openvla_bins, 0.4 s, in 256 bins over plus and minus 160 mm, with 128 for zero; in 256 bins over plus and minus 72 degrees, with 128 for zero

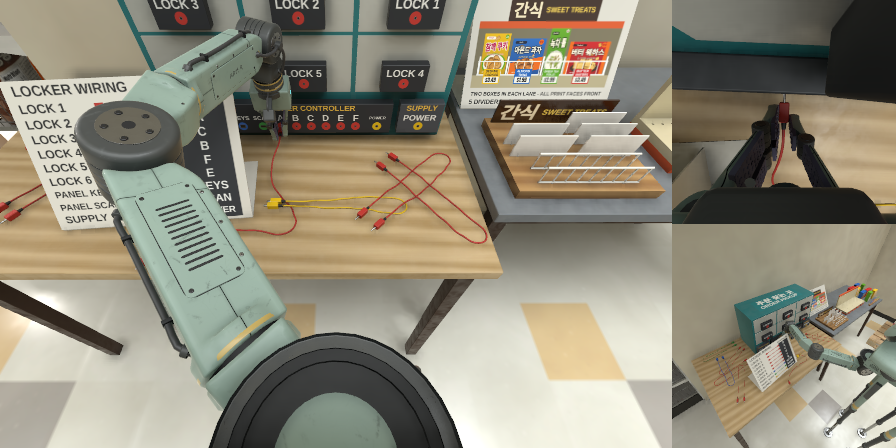R -147 -245 806, -1 40 92, 100 -3 2, 12. Base. Head 0 53. Camera 566, 0 -60 -80

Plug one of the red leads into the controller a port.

128 126 130 128 128 128 0 128 128 128 128 128
